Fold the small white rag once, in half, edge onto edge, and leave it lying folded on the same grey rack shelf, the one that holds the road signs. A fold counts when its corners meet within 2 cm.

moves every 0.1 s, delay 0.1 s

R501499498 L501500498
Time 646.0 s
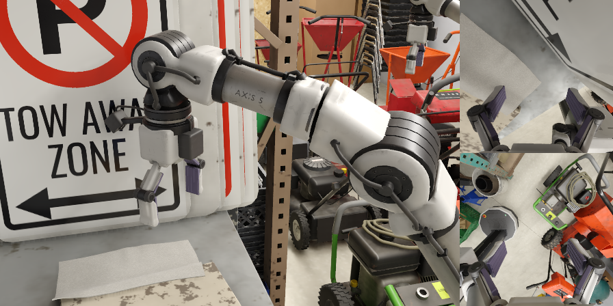C523 R636591618500600500550500586096e675569558 L482591414500600500550500586096e553562390

R501498498
R501496499
R500493499e497494501 L501500499e499494499
R500490498e499490501 Le500489498
R501487498e500486501 Le501485496
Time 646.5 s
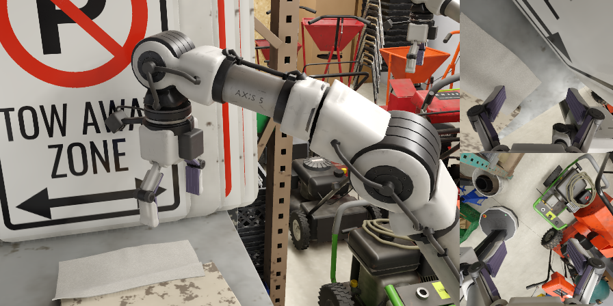C523 R636589619500600500550500586096e675566558 L482591414500600500550500586096e553559389

R502485498e498486501 Le501485496
R501483498e498484501 L501500498e501483495
R500481498e497481501 Le500481495
R500479499e497479501 Le500480495
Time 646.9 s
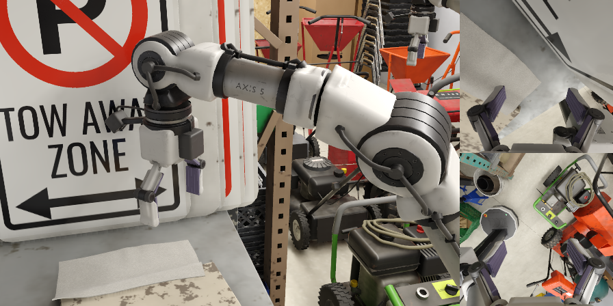C523 R636583618500600500550500586096e675560558 L482591414500600500550500586096e554552387

R500477499e497478501 Le499479495
R501476498e498478501 Le499478495
R501476498e498477501 Le498479496
R501476498e497477501 Le497479496
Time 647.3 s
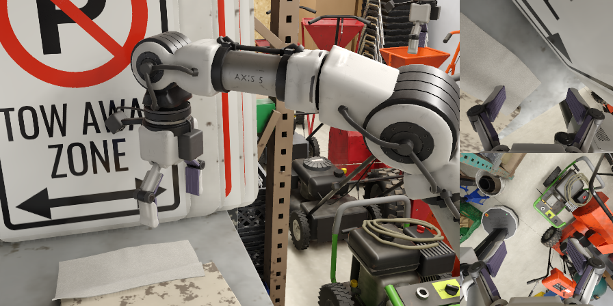C523 R636575618500600500550500586096e675553558 L482591414500600500550500586096e555545385

R501476499e497478501 Le497480496
R501477499e497478501 Le496480497
R501478498e498478501 Le496480497
R501480498e499480501 Le496482498
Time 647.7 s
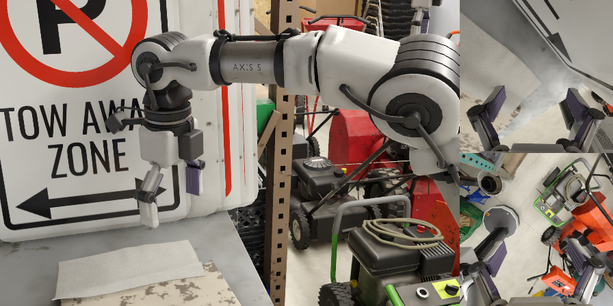C523 R636565619500600500550500586096e675542558 L482591414500600500550500586096e554535382

R501481498e498482501 Le496484498
R501484499e497485501 Le496487499
R500487499e497488501 L501498499e496490500
R500489499e497491501 Le497492501
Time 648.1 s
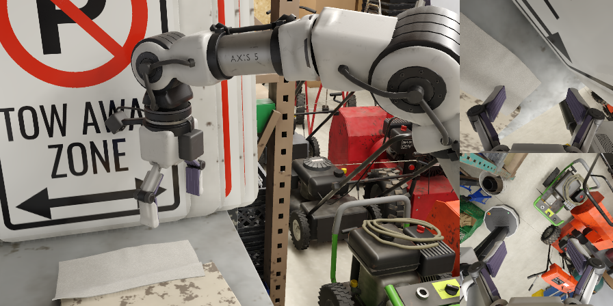C523 R636558618500600500550500586096e675535558 L482591414500600500550500586096e553529381

R501492498e497493501
R501495498
hold
hold
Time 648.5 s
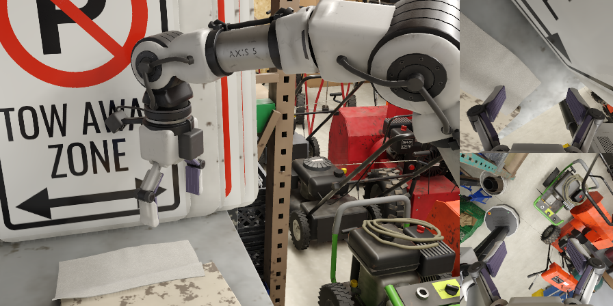C523 R636556618500600500550500586096e675534558 L482591414500600500550500586096e553527380

L496498492500511500475
L492497486500523500460
L488498479501533500460
L486501477501537500460
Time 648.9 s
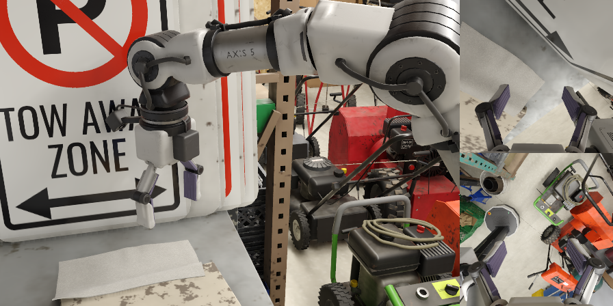C523 R636556619500600500550500586096e675534558 L480590411500600500567500574062e551529378

L487505479500536501475
L490508484499530501500
L495505490499518500500
L499501496500507500500
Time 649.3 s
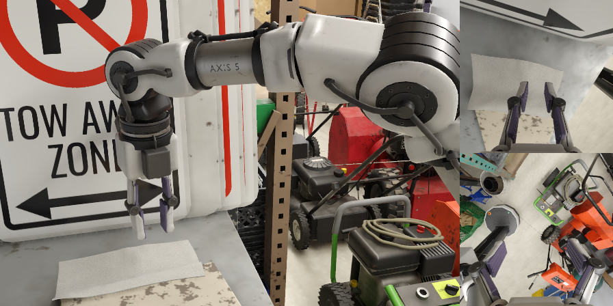C523 R636556618500600500550500586096e675534558 L475593403500600500593500538028e548532374

hold
hold
hold
hold
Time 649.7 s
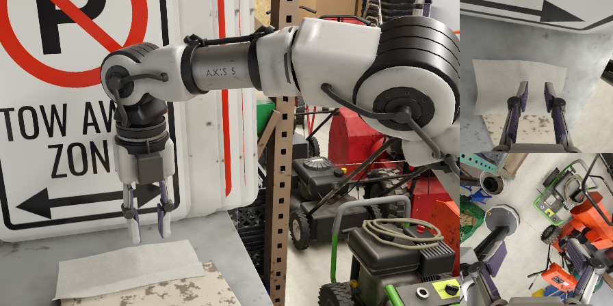C523 R636556618500600500550500586096e675534558 L475593403500600500594500535028e548532374

hold
L501499498
L502499498
hold
hold
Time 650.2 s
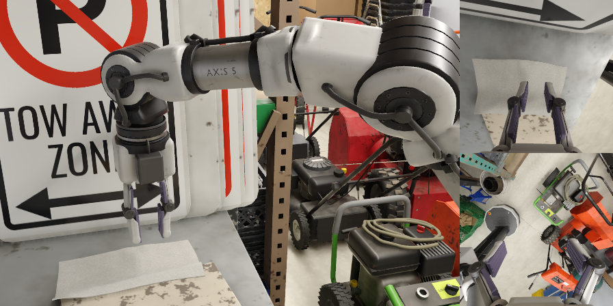C523 R636556618500600500550500586096e675534558 L475593403500600500593500535028e548532373

hold
L499509498500503500500
L498518497499506500500
L499522497
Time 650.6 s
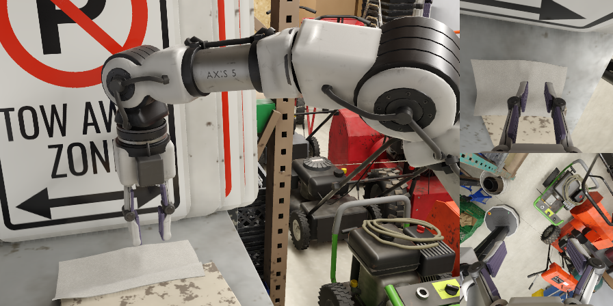C523 R636556618500600500550500586096e675534558 L474596403500600500595500532028e547533373

L500518498500502500500
L501513499
L502509499
hold
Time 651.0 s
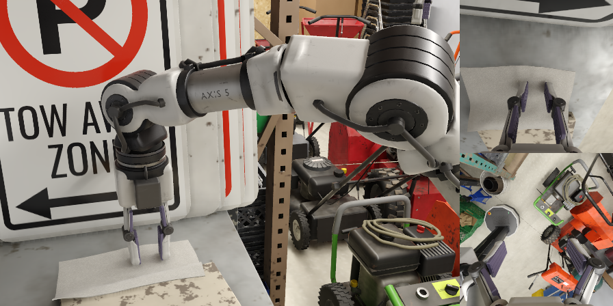C523 R636556618500600500550500586096e675534558 L474602402500600500595500530028e546534372

L501502499
hold
hold
L503502510
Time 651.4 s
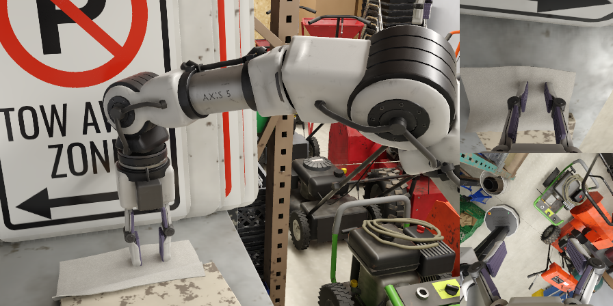C523 R636556618500600500550500586096e675534558 L474602402500600500595500530028e546534372

L505503522
L507503530
L507502530
L505498520
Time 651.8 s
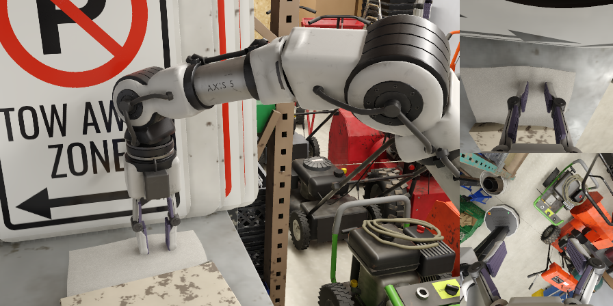C523 R636556618500600500550500586096e675534558 L476602411500600499595500530028e546532378

L505494507
L517490495
L533488489
L540490488
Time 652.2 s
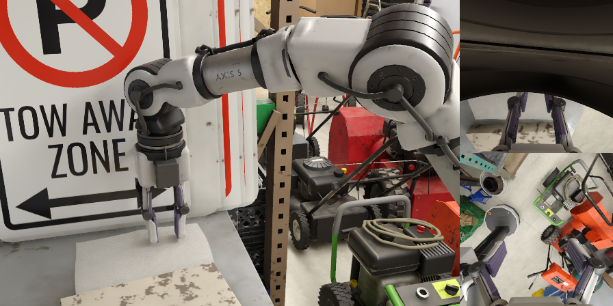C523 R635556619500600500550500586096e675534558 L480600414500600500595500530028e549530381

L538493491
L523497495
hold
hold
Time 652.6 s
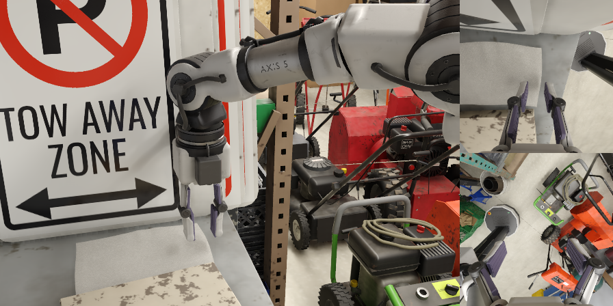C523 R636556618500600500550500586096e675534558 L493598411499600500595501530028e559525373

hold
hold
R503498497
hold
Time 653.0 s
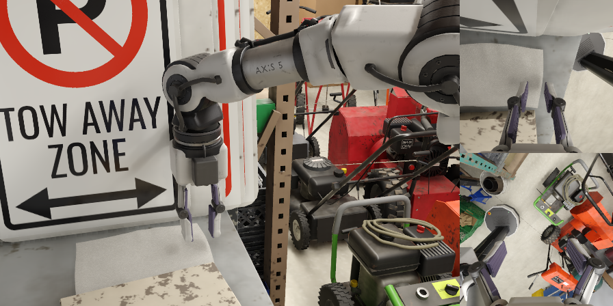C523 R635556618500600500550500586096e675534558 L492598411500600500595500530028e559525373

L502498498
L502499498
hold
hold
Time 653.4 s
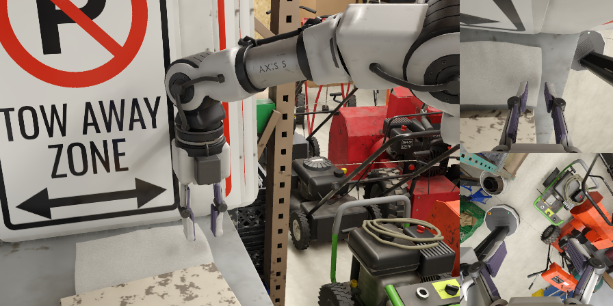C523 R636556619500600500550500586096e675534558 L493598411500600500595500530028e559525372

hold
L500504500
L500509501
L500511501
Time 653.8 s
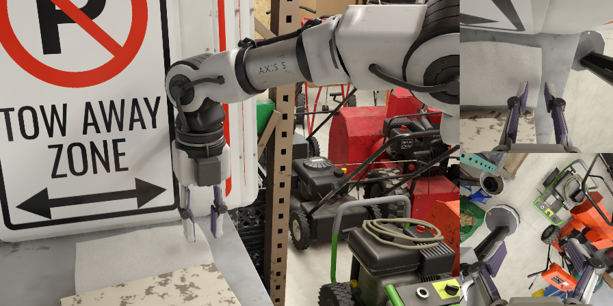C523 R636556618500600500550500586096e675534558 L492599411500600500595500530028e558525373

L500508500
L501507499
L501506498
hold
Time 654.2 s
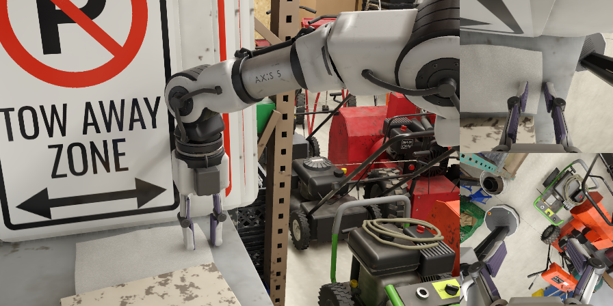C523 R636556619500600500550500586096e675534558 L492602412500600500595500530028e558526373

hold
L500503499500500500486
hold
hold
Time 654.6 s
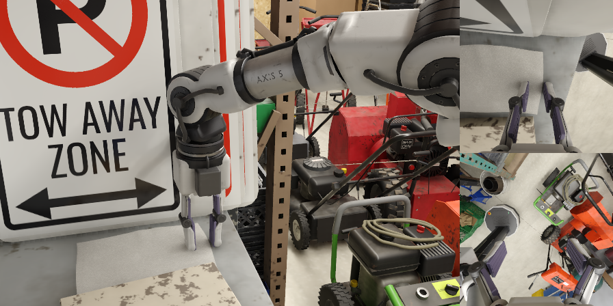C523 R636556618500600500550500586096e675534558 L492602412499600500595501530017e558526373

hold
L501502498
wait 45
L501503498500500499493
L501503498500500499493
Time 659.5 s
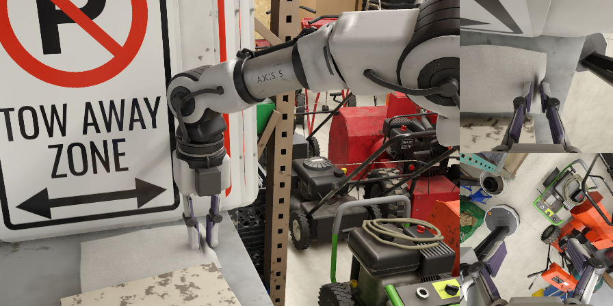C523 R636556619500600500550500586096e675534558 L492602412499600500595501530011e558526373

L501502498501500499494
hold
L500502498
hold
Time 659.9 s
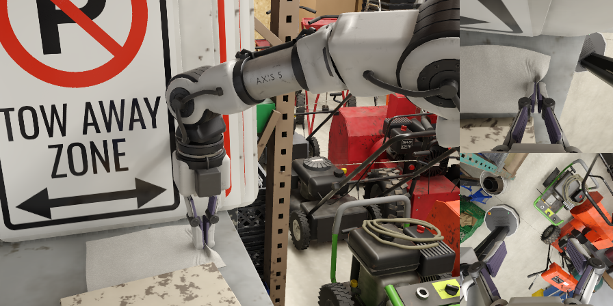C523 R636556619500600500550500586096e675534558 L492602412500600500595500530003e558526372

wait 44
L500501499
L500496499
L500490498
L498483498
L497480497
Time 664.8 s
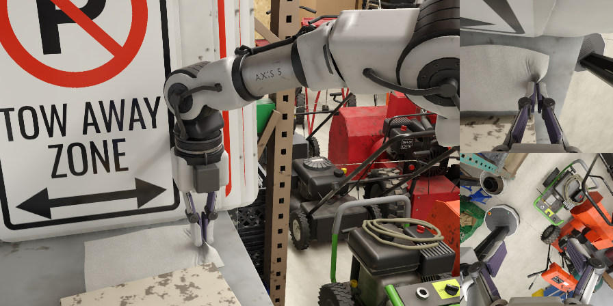C523 R636556618500600500550500586096e675534558 L492599412500600500595500530002e558525373

L494478496
L492479496
L494487497
L498495498
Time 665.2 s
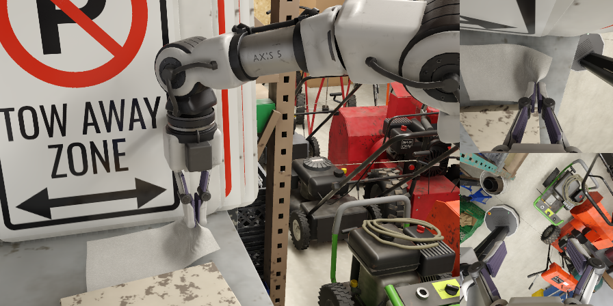C523 R636556618500600500550500586096e675534558 L489591411500600500595500530002e558525374

hold
hold
hold
hold
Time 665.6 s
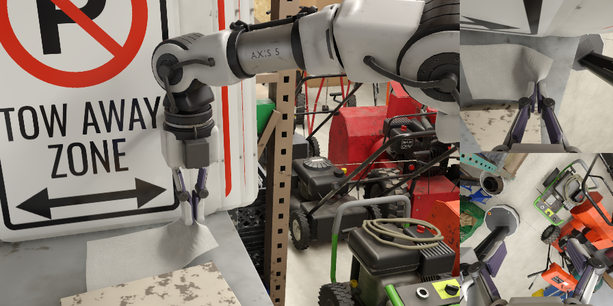C523 R636556618500600500550500586096e675534558 L489591411500600500595500530002e558525374

L500500499
L499501500
L499501500
hold
hold
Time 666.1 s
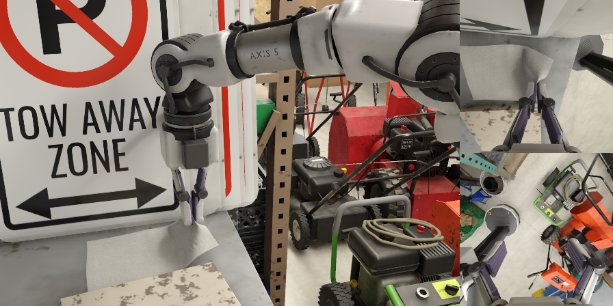C523 R636556618500600500550500586096e675534558 L489592411500600500595500530002e558525375

hold
L485488493500500498500
L469479488501501495500
L460481486502500493500
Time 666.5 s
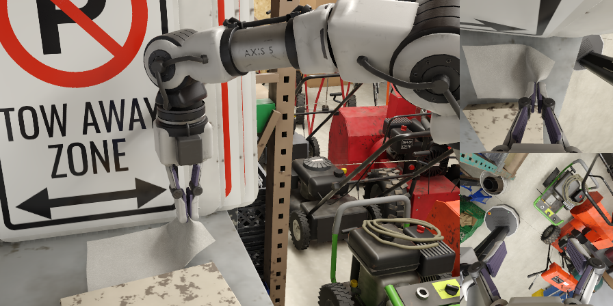C523 R636556618500600500550500586096e675534558 L483587409503600501595497530002e553528377

L461492486502500493500
L463502486502500493500
L466510486502500493500
L470517487502500493500
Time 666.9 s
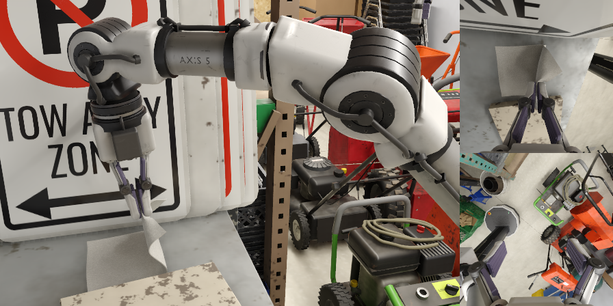C523 R635556618500600500550500586096e675534558 L468587404514599504594486530003e537539383

L474522489502500494500
L480526492
L486525494
L494516496500500500500
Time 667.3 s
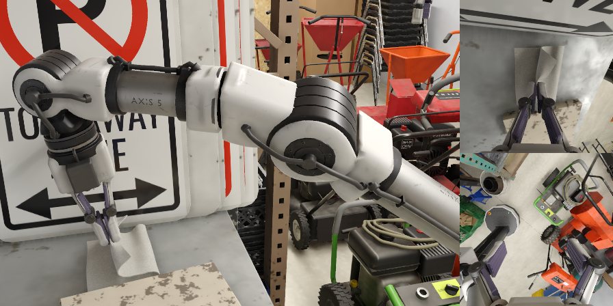C523 R635556618500600500550500586096e675534558 L459596401520598506593480529003e526552386

hold
L502500499
hold
hold
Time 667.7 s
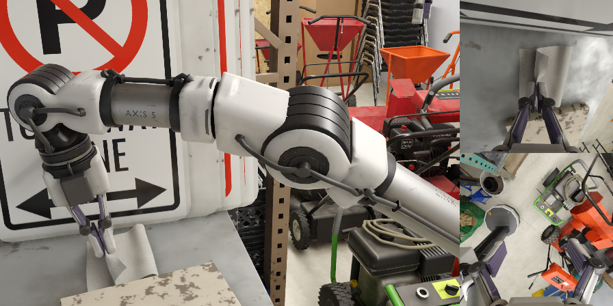C523 R636555618500600500550500586096e675534558 L458597401519598506593480529003e526553386

hold
hold
hold
hold
L502499499500500500521
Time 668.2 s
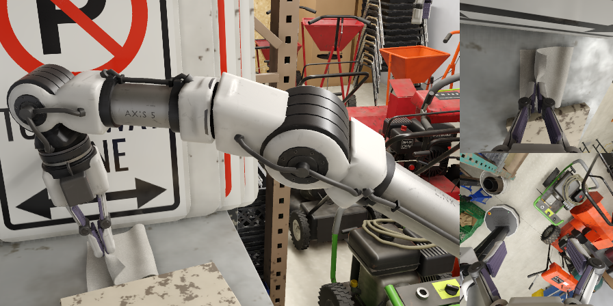C523 R636556618500600500550500586096e675534558 L458598401520598506593480529003e526553386

hold
hold
hold
L500500498500500501500
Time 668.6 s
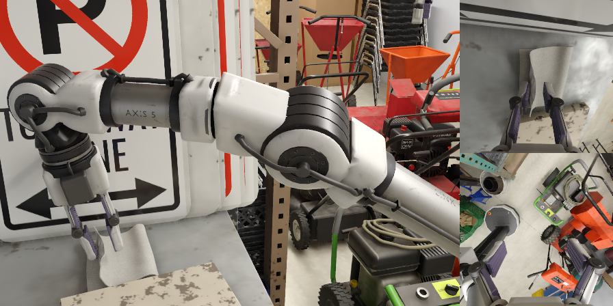C523 R636556618500600500550500586096e675534558 L458598401520598506593480529024e526553386

L494503496499500505500
L486506494497500509500
L481506493496500512500
L479502492496500512500
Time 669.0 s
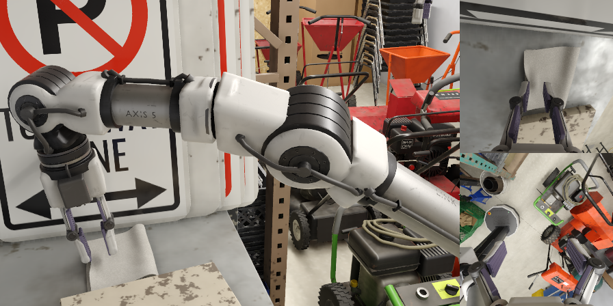C523 R636556618500600500550500586096e675534558 L454599399512599503595488530024e526552386

L482492493497500511500
L488483495498500509516
L500473499
L512466503500500502538
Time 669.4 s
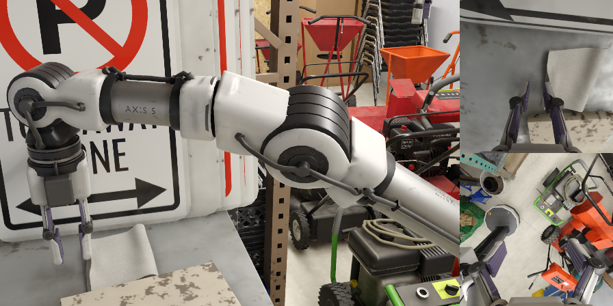C523 R635556618500600500550500586096e675534558 L448596397499600500595501530033e526551387

L525464506500500500500
L534465509500500499535
L542469511500500498500
L546472512500500499522
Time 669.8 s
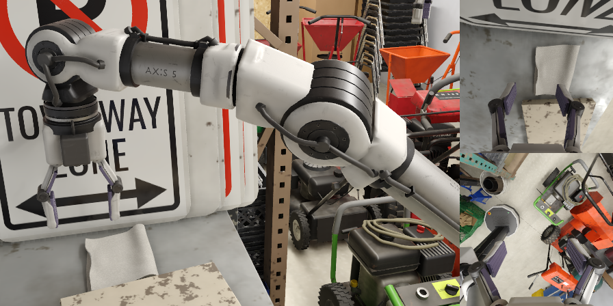C523 R636556618500600500550500586096e675534558 L457582400499600500595502530084e536540385

L548477513
L546482512
L538487510
L527492507
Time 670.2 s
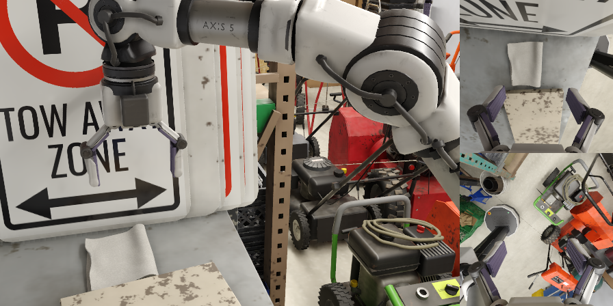C523 R636556618500600500550500586096e675534558 L475573406498600499595502530096e552528381

L514496503
L505499500
hold
hold
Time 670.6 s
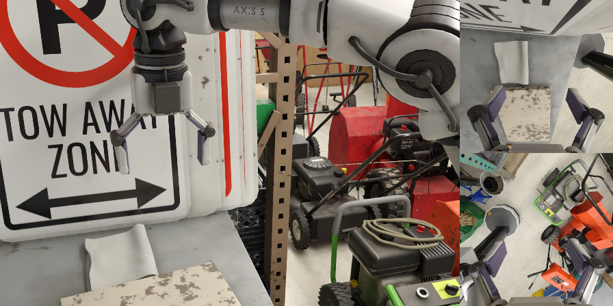C523 R636556619500600500550500586096e675534558 L480572408499600499595501530096e554526380

hold
hold
hold
hold
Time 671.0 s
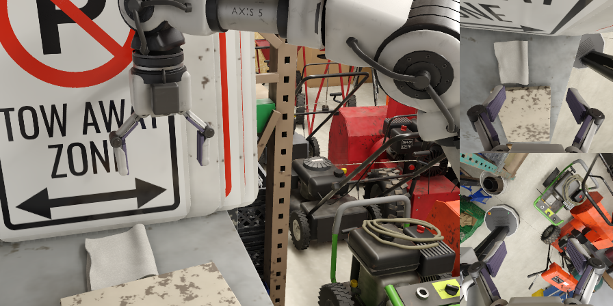C523 R636556618500600500550500586096e675534558 L480572407499600499595501530096e554526380

L501500499
hold
hold
hold
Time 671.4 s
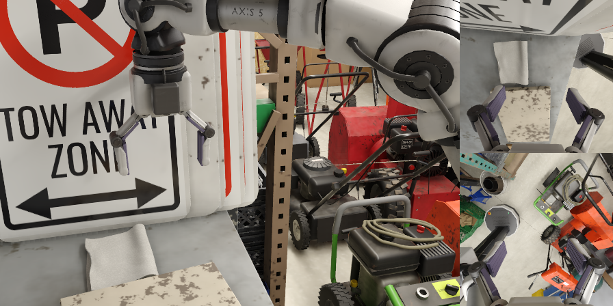C523 R636556618500600500550500586096e675534558 L480572408499600499595501530096e554526380

hold
hold
hold
hold
